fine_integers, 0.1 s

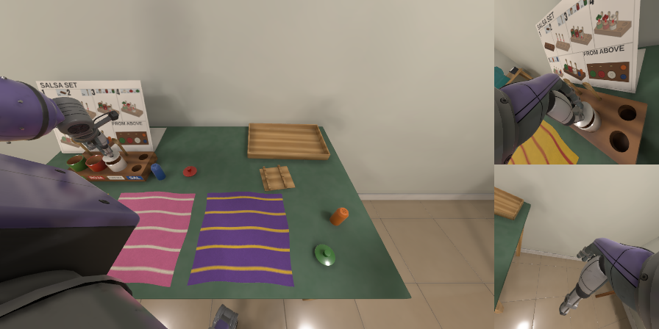R 458 -440 313, 0 0 -100, 100 0 0, 96, tips 15 -12 123, 21 106 124, 4 106 125, -13 107 122. L 282 687 119, 0 0 -100, -18 -98 0, 7, tips 15 -36 125, 23 -57 126, 6 -58 126, -10 -43 56. Base. Head 28 48. Camera 137 37 536, 59 31 -74, 47 -88 0
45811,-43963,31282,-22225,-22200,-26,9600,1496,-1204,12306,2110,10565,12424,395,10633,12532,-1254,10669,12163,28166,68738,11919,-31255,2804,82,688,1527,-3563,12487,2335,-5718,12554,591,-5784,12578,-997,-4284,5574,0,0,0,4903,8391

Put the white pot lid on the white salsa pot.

45813,-43948,31257,-22226,-22199,-26,9600,1492,-1200,12307,2112,10562,12425,393,10631,12533,-1256,10666,12164,28078,68573,11705,-31257,2805,86,0,1533,-4394,12260,2239,-5320,12431,584,-5271,12361,-995,-4287,5567,3,-8,-1,4906,8385
